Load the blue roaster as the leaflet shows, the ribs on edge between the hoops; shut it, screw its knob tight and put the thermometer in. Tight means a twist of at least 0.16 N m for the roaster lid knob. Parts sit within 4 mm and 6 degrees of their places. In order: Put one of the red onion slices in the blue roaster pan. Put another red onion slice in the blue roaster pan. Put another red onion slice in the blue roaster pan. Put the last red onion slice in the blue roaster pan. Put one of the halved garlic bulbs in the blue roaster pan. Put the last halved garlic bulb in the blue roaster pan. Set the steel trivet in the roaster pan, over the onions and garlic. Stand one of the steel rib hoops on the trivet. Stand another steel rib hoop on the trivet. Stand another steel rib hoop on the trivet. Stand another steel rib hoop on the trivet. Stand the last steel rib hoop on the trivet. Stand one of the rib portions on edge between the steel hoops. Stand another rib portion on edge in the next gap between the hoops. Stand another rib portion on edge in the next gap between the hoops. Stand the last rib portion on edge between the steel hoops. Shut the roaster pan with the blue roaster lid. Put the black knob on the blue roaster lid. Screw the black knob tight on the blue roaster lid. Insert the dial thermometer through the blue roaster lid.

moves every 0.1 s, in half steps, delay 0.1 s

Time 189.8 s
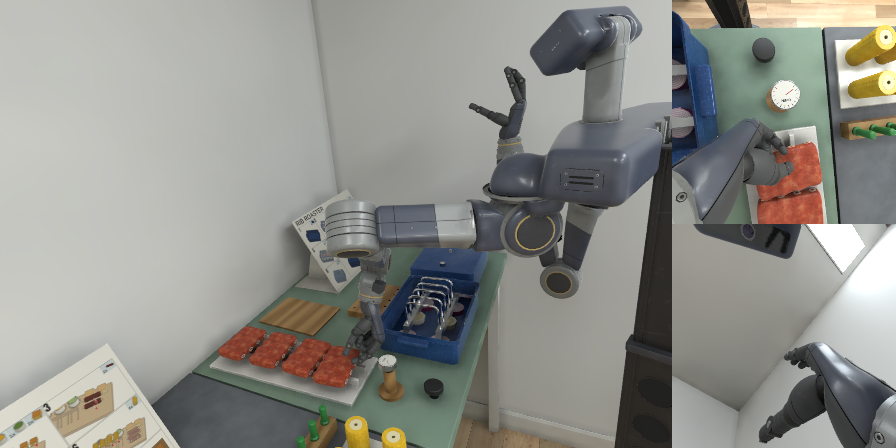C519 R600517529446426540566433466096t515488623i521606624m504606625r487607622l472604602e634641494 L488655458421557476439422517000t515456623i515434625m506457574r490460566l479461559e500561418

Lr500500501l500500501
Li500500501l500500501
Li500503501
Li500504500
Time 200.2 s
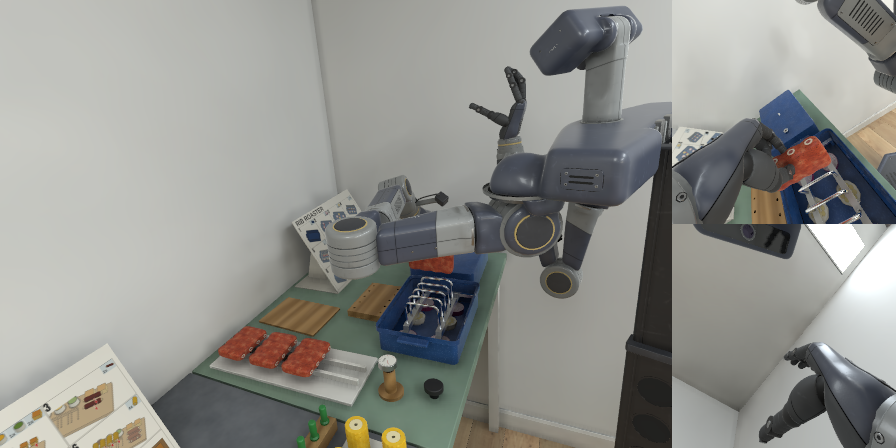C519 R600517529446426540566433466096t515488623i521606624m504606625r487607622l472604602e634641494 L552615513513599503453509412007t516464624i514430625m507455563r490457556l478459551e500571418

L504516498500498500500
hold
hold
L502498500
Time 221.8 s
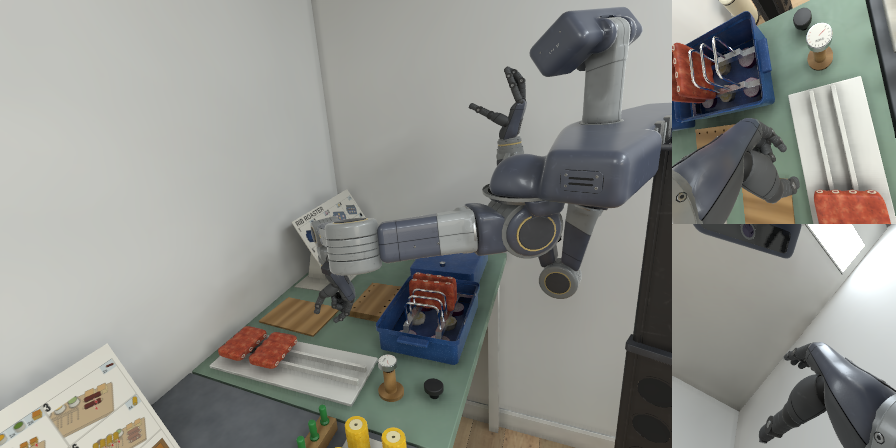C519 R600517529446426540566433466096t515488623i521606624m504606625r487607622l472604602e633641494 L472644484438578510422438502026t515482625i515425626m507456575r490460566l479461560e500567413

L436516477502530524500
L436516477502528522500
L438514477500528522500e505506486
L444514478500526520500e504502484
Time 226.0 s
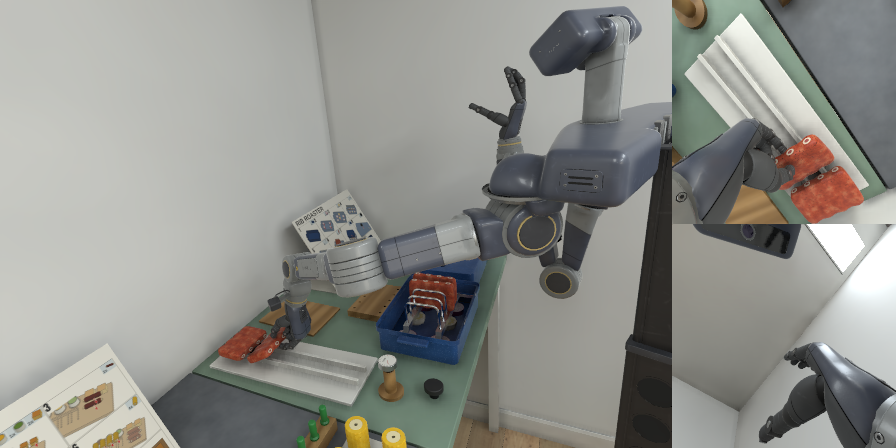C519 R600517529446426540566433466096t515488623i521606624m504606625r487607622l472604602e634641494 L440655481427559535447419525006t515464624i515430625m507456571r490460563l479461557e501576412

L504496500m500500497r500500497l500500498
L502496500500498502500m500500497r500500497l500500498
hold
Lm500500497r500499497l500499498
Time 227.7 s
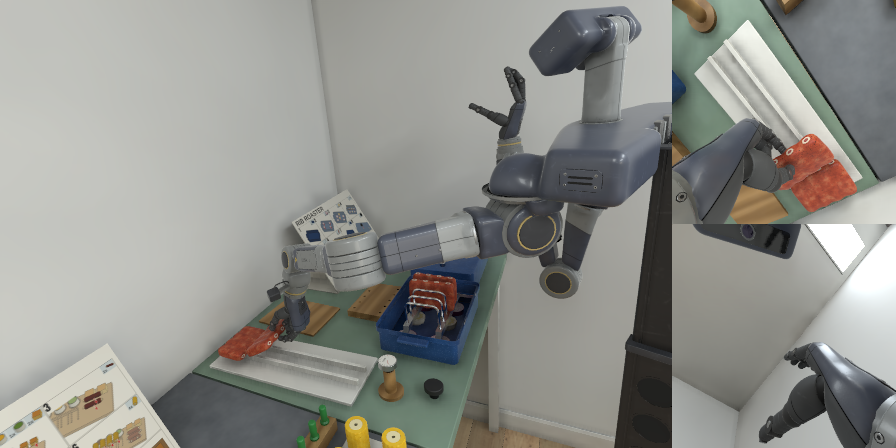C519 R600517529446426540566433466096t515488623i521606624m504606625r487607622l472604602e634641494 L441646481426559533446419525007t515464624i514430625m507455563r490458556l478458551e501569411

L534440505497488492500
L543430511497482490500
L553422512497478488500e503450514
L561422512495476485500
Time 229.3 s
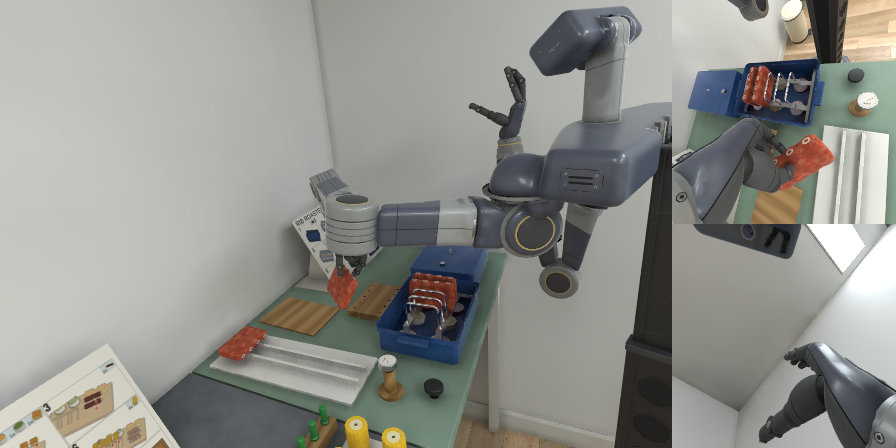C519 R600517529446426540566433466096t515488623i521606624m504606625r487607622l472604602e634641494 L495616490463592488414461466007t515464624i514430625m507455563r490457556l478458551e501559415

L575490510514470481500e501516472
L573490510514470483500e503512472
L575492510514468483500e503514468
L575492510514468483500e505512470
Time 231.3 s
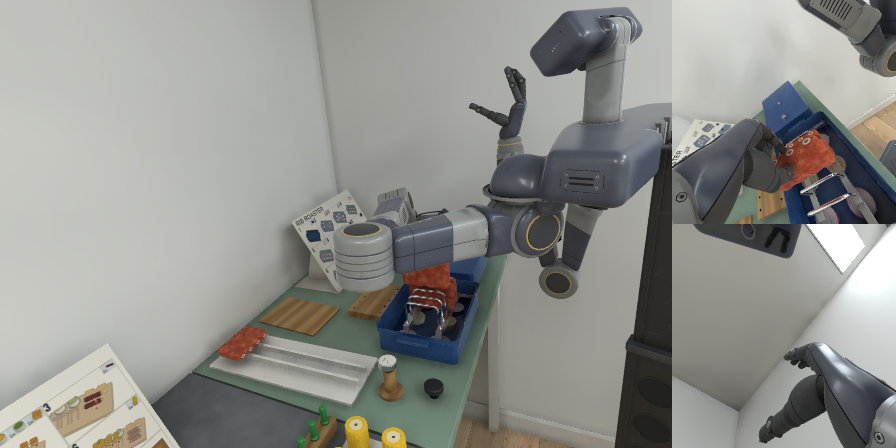C519 R600517529446426540566433466096t515488623i521606624m504606625r487607622l472604602e633641494 L544617497504600508454509412007t514464624i514430625m507455563r490457556l478458551e504565397

L500500500
hold
hold
hold
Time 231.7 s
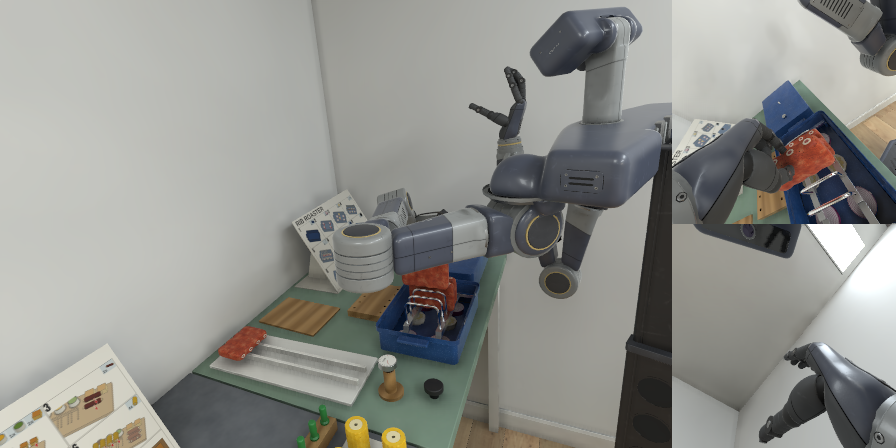C519 R600517529446426540566433466096t515488623i521606624m504606625r487607622l472604602e633641494 L544618497504600508454509412007t514464624i514430625m507455563r490457556l478458551e504565397

L504510498506498499500
L504520498512498499500
L504524496510500499500
L504526496506500499500
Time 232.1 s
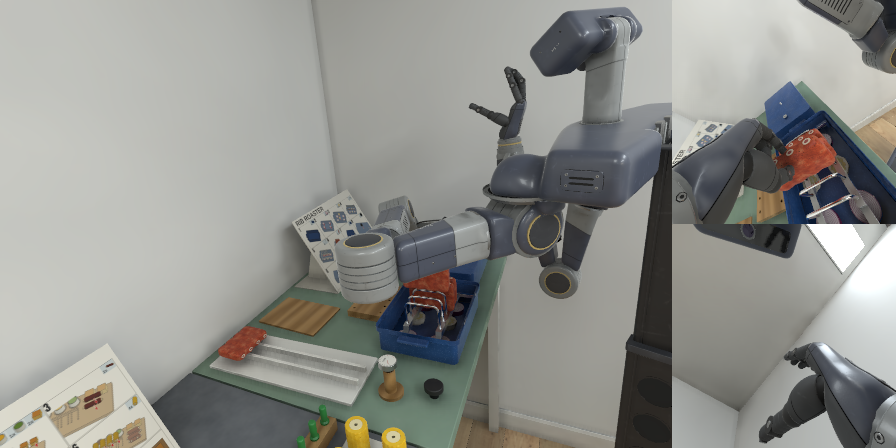C519 R600517529446426540566433466096t515488623i521606624m504606625r487607622l472604602e633641494 L544622497505599514454514412007t514465624i514430625m507455563r490457556l478458551e505570394

L504526498
L504526500502500500500
L504528502e500508504
L504530502e499510508
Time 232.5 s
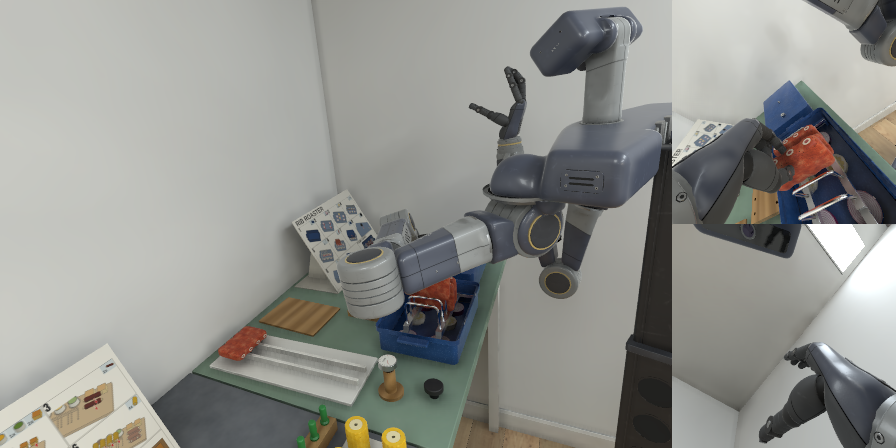C519 R600517529446426540566433466096t515488623i521606624m504606625r487607622l472604602e633641494 L544629497506599515455516412007t514465624i514430625m507455563r490457556l478458551e505574394

L506532503e499516510
L506534501
L504532502
L504530502
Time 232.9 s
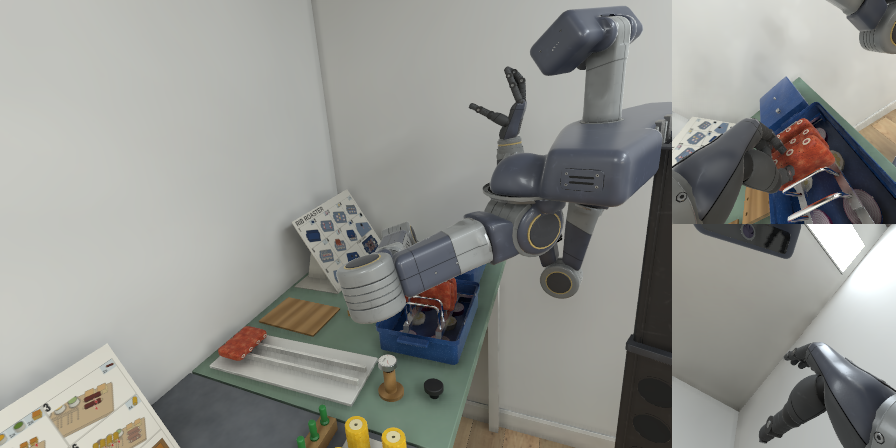C519 R600517529446426540566433466096t515488623i521606624m504606625r487607622l472604602e634641494 L544637498506599515455516412007t514465624i514430625m507455563r490457556l478458551e505579395

L504524500
L504518500
L504508500
hold
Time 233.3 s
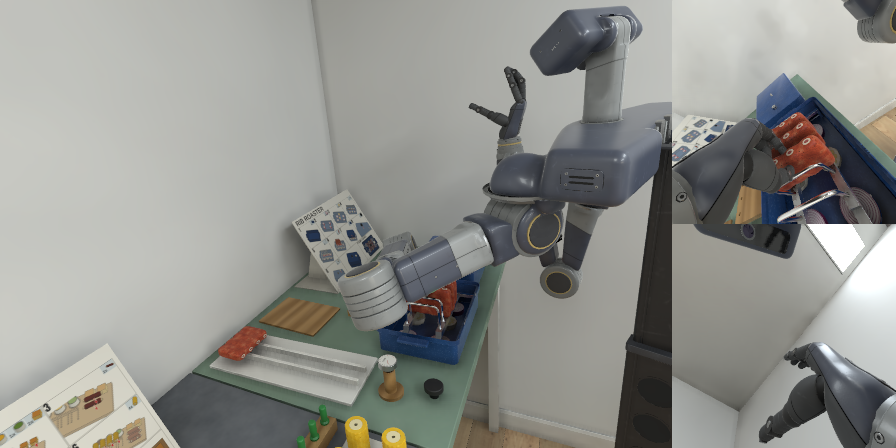C519 R600517529446426540566433466096t515488623i521606624m504606625r487607622l472604602e634641494 L545641498506599515455516412007t514464624i514430625m507455563r490457556l478458551e506582396

L502498498
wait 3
L502498498
L502498496
hold
hold
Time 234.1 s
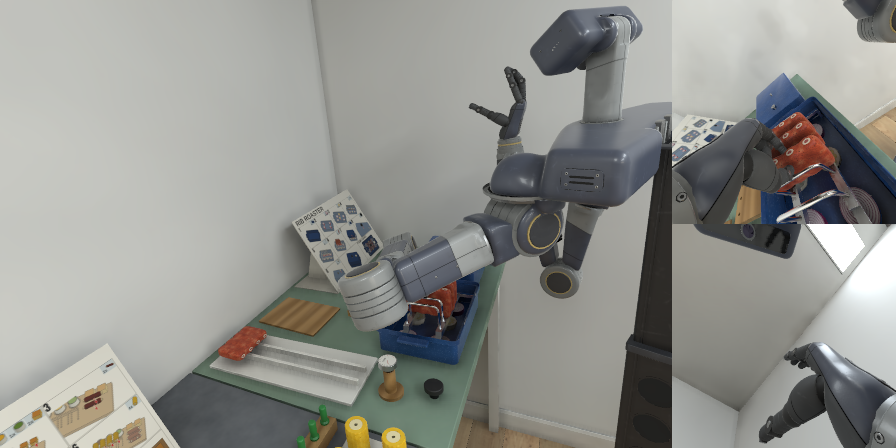C519 R600517529446426540566433466096t515488623i521606624m504606625r487607622l472604602e634641494 L545641498505599515455516412007t514464624i514430625m507455563r490457556l478458551e506581395

L502500498t501484495i503517496
Lt500495498i501506499
Lt500501500i500499500
Lt500503500i499498500
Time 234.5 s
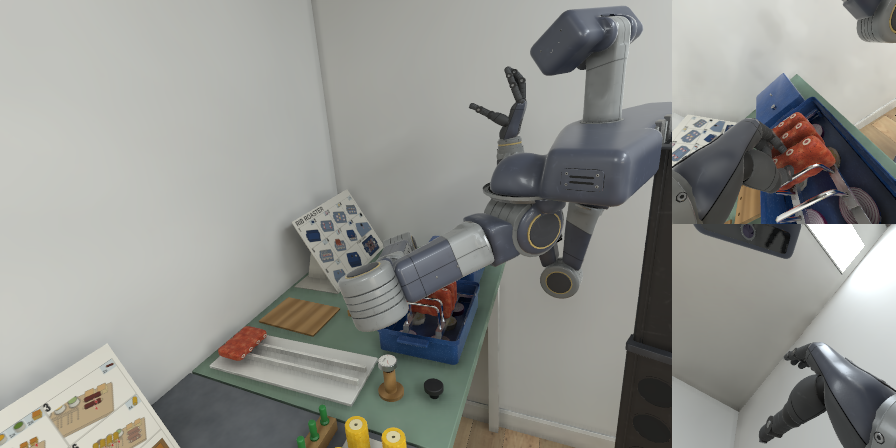C519 R600517529446426540566433466096t515488623i521606624m504606625r487607622l472604602e634641494 L545641498505599515455516412008t514464624i515428626m507455563r490457556l478458551e506582395

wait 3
Lt500503501
Lt501504501i501501499
Li501502499
L502496498t501505501
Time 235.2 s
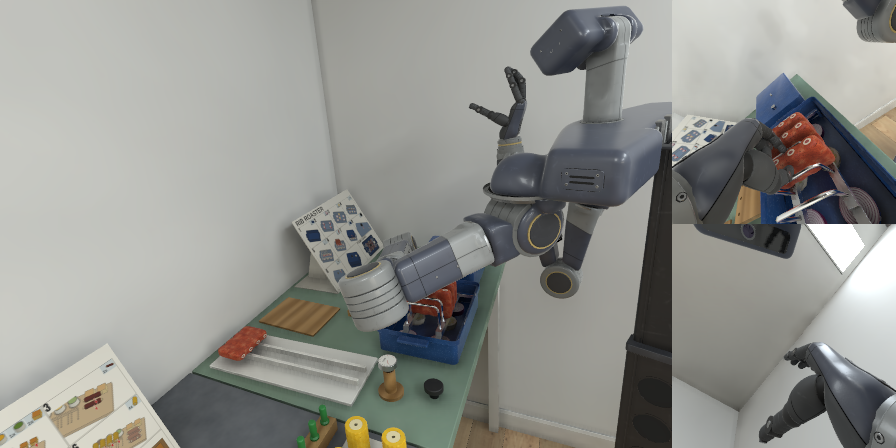C519 R600517529446426540566433466096t515488623i521606624m504606625r487607622l472604602e634641494 L545641498505599515455516412009t514464623i515427625m507455563r490457556l478458551e506582395

L502480498t500505501
L502464498t500505501e496476500
L502458498t500504500m500500502r500501501l500501501
L504458500t500505500i500502501m500501506r500501502
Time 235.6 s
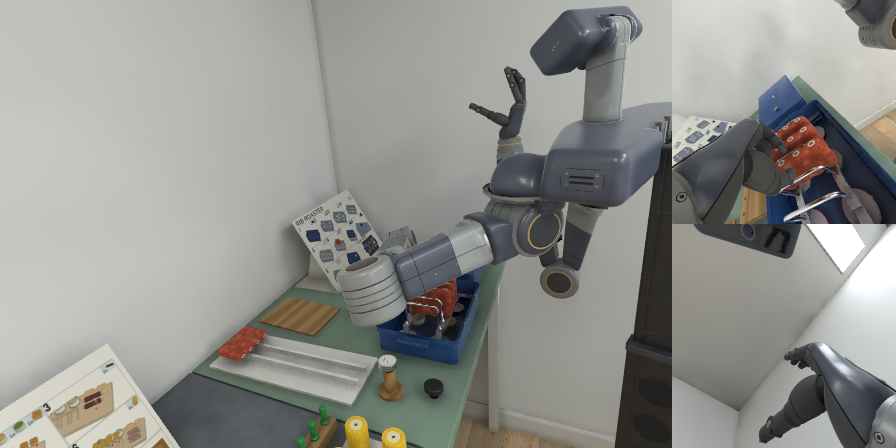C519 R600517529446426540566433466096t515488623i521606624m504606625r487607622l472604602e634641494 L545635497505599515455516412013t514470624i515428625m507455563r490457556l478459551e505577395

L504458500i500504501r500502506l501502505
L504462500t501503500m500500506r500501504l501501504
L502476500m500500505r500502504l501502504
Lm499500505r500502503l501501504
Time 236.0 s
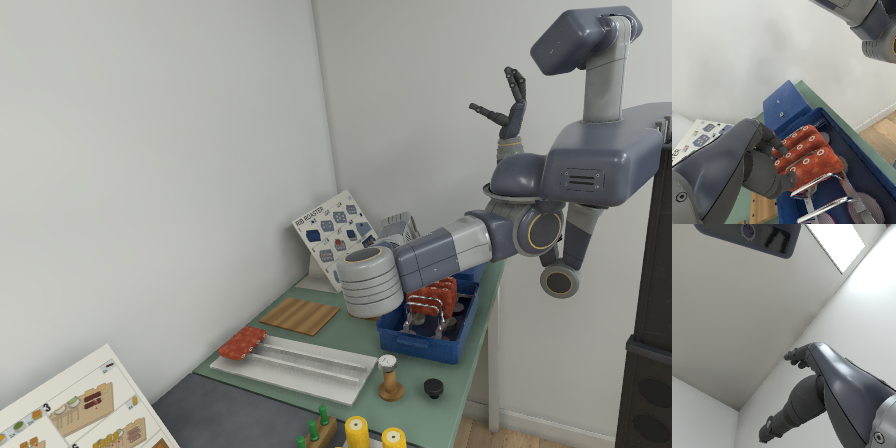C519 R600517529446426540566433466096t515488623i521606624m504606625r487607622l472604602e634641494 L545627498505599515455516412015t515474624i515432626m507456571r490460561l478461556e505574395

Lm499500502r500501503
Lm500500501l500499503
L500500498t500504500i500496500m500500501r500499501
L490500497498506504500t500507500i500493500r500499501
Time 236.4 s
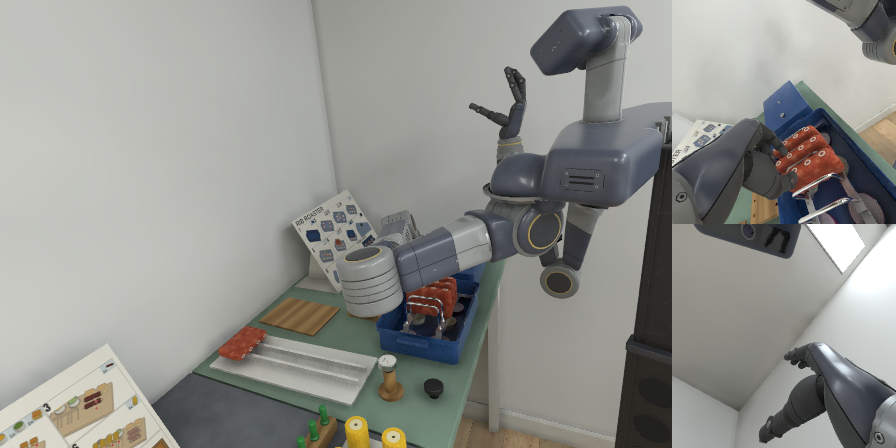C519 R600517529446426540566433466096t515488623i521606624m504606625r487607622l472604602e634641494 L545627498506599515455516412017t515475624i515431626m506457574r490460565l479461559e505574394

L477502494493512507500r500499501
L461504492491518511500t500504500r500500501
L449506489489522513500e495492512
L441508486486526515500e493490513
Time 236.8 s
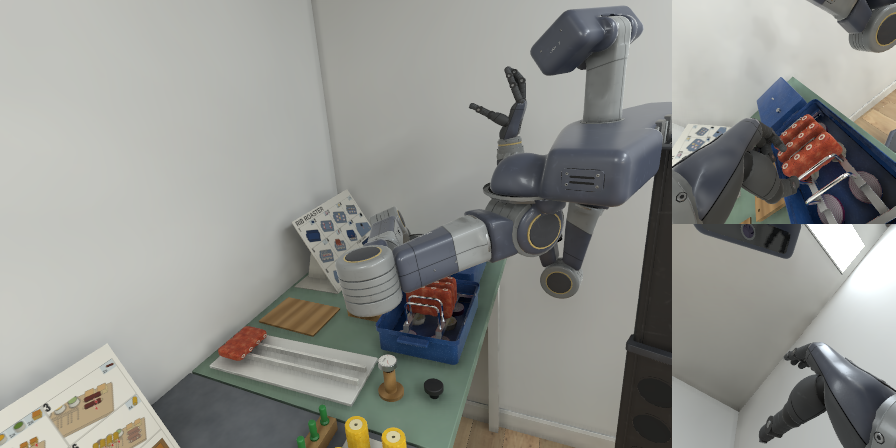C519 R600517529446426540566433466096t515488623i521606624m504606625r487607622l472604602e634641494 L536629495499600508443507418026t515481624i515425626m506457574r490460566l479461560e504574396

L437508485486530517500e492490523
L435508483486530517500e492486523
L435508483486528517500
L435508483484530516500
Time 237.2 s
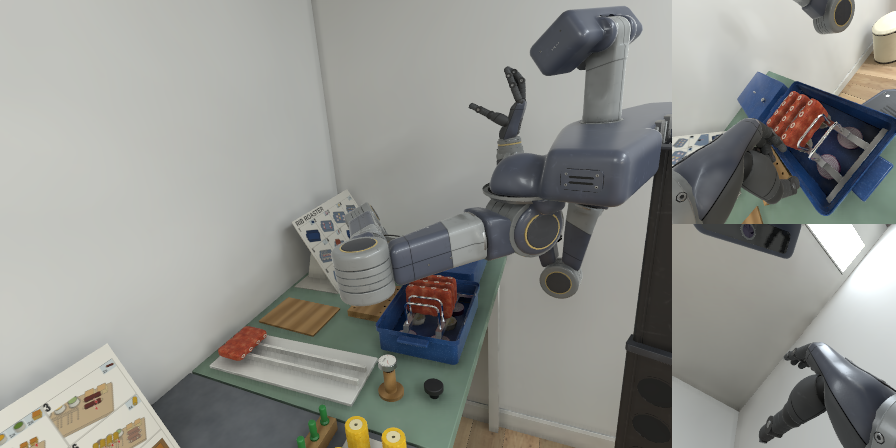C519 R600517529446426540566433466096t515488623i521606624m504606625r487607622l472604602e634641494 L520631492488599500426491433026t515482624i515425626m506457574r490460566l479461560e503571400

L435508485484530516500
L435510485486530517500e491482533
L435510483486530519500
L436508481486528519500
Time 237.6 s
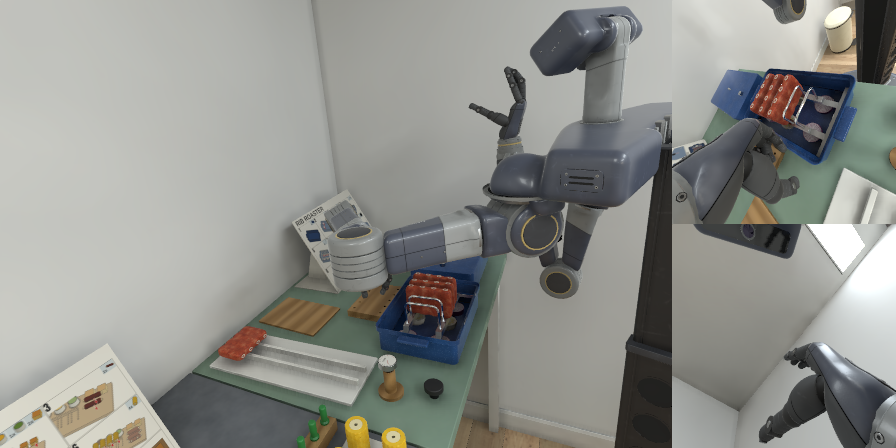C519 R600517529446426540566433466096t515488623i521606624m504606625r487607622l472604602e634641494 L504633488475596493415474454026t515482624i515425626m506457574r490460566l479461560e501568407

L436510481488528519500
L436510481492530521500e496490520
Re500500500 L434510481494530521500e499486514
L436510479496530522500e499490508
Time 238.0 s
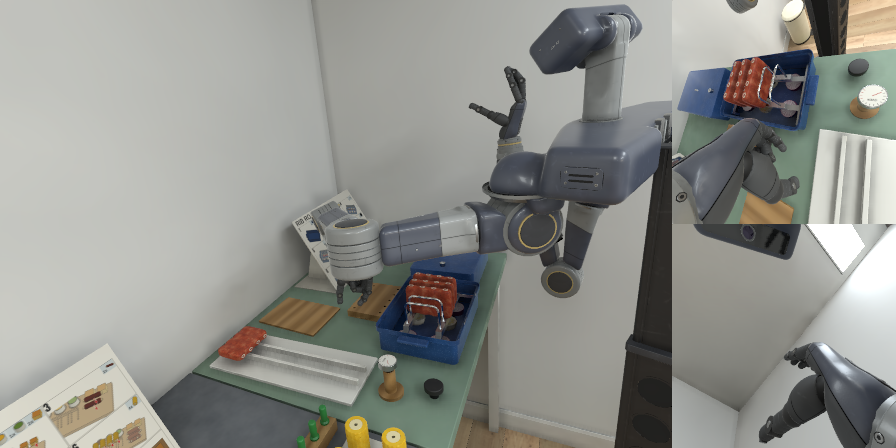C519 R600517529446426540566433466096t515488623i521606624m504606625r487607622l472604602e634641493 L488635484459591494412459476026t515482624i515425626m506457574r490460566l479461560e501566411

L436510479498530522500e500498500
L434508479500530522500e501500494
L436510479502530522500e501500492
L436510479502528522500e501502488
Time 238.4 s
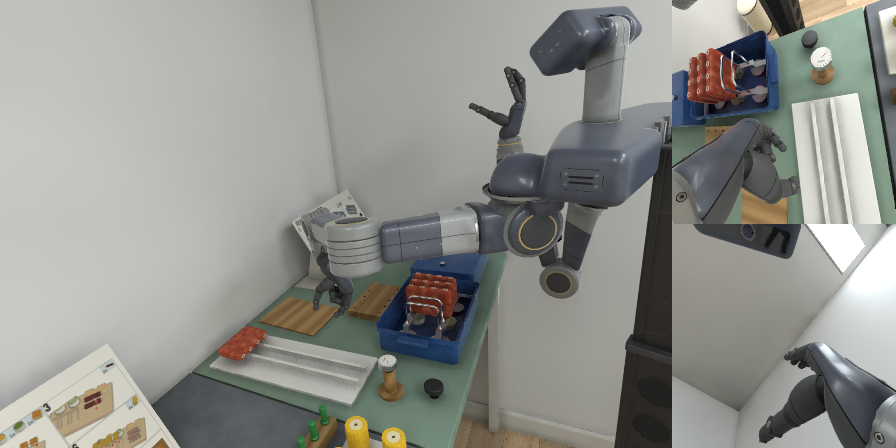C519 R600517529446426540566433466096t515488623i521606624m504606625r487607622l472604602e634641494 L472638480444583505417444497026t515482624i515425626m506457574r490460566l479461560e501566409

Re500500500 L436508479502528522500e501502486
L436510479502530522500e504502482
L436510479502530522500
L436510479502530522500
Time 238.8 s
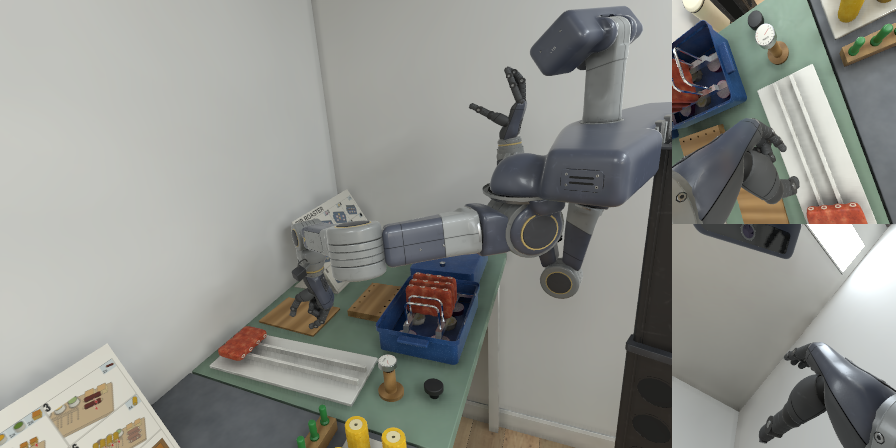C519 R600517529446426540566433466096t515488623i521606624m504606625r487607622l472604602e634641494 L457640476434572520429431514026t515482624i515425626m506457574r490460566l479461560e502567405

L438510479502528522500
L446508482502526520500
L453506483502522516500
L465504488501516512500e503504492
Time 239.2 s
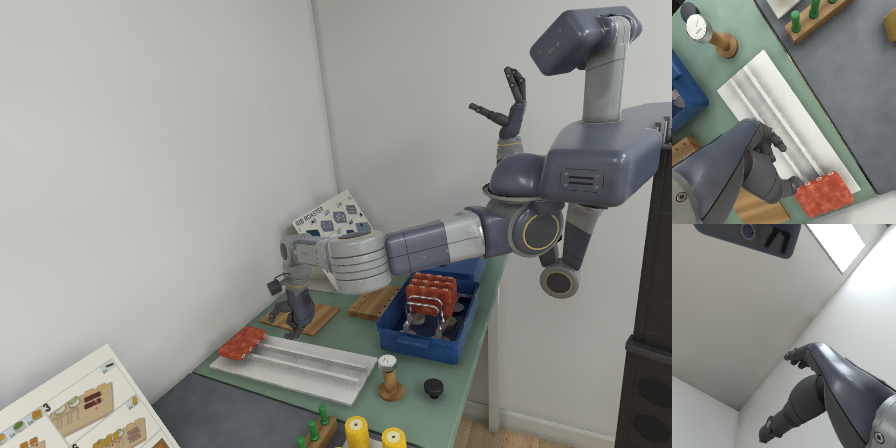C519 R600517529446426540566433466096t515488623i521606624m504606625r487607622l472604602e634641494 L443642472430562535444422526026t515482624i515425626m506457574r490460566l479461560e502570401

L477502492501510508500
L490498497
L500498500500500502500
L504498500500500502500
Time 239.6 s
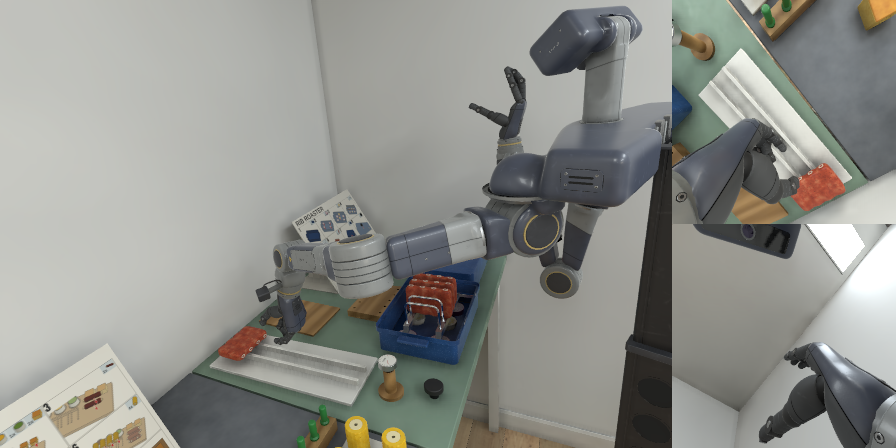C519 R600517529446426540566433466096t515488623i521606624m504606625r487607622l472604602e634641494 L440642471429559538448419528026t515482624i515425626m506457574r490460566l479461560e503570401

L504498500
B501500500
B508500500
B520501500
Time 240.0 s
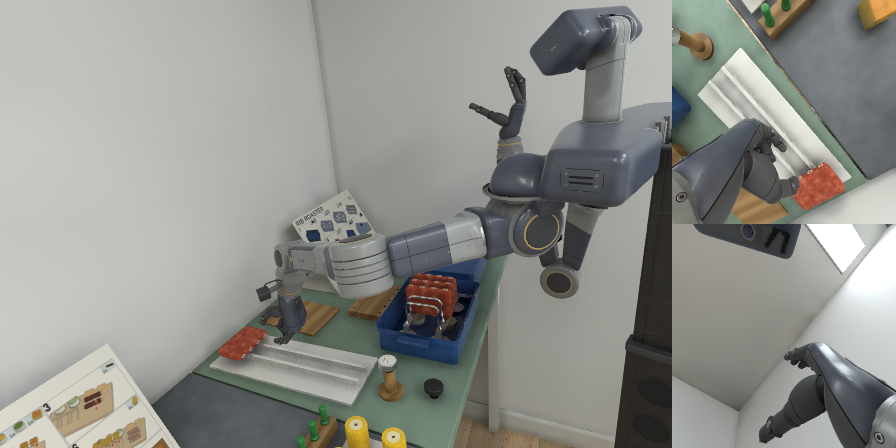C519 R600517529446426540566433466096t515488623i521606624m504606625r487607622l472604602e633641495 L439642472429559539448419528026t515482624i515425626m506457574r490460566l479461560e502570402

B532501500
B539501501
B540501501
B534501500
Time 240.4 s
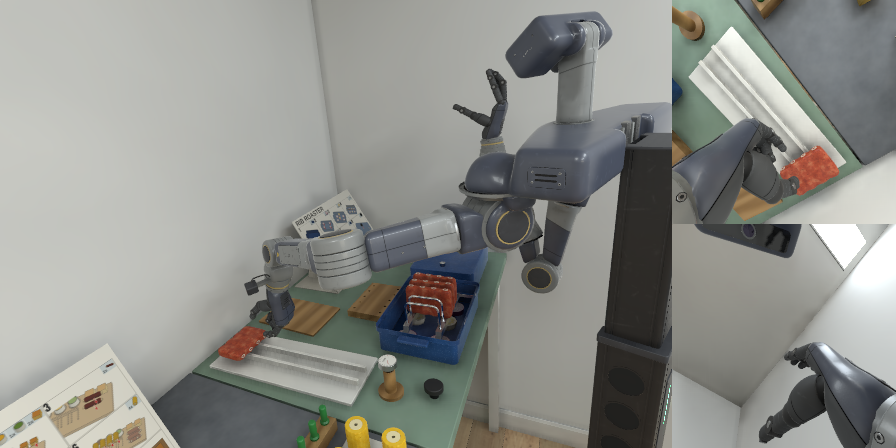C519 R587518542445426540566433467096t515488623i521606624m504606625r487607622l472604602e622641506 L427643484429559538448419528026t515482624i515425626m506457574r490460566l479461560e491570413

B523501500
hold
hold
hold
